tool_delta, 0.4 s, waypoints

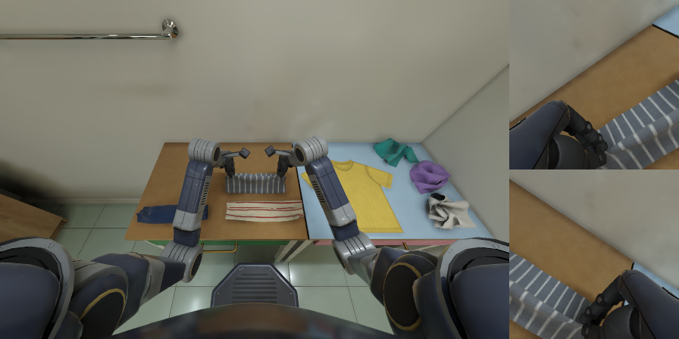R 105 560 383, -13 98 -17, -2 16 99, 0, tips 15 36 125, 24 45 124, 7 48 125, -10 43 56, -22 42 51. L -96 562 381, 10 98 -16, -2 -16 -99, 0, tips 16 -39 125, 24 -50 126, 6 -50 127, -10 -43 56, -22 -42 51. Base. Head 0 54. Camera 1448, 0 82 58, 100 0 0

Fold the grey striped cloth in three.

R498523509511501499501t501512496i498497499m499495497r500500500l500500500 L499476509488500500500t501486495i498505498m499508496r500500500l501501500 B500500500 E499500
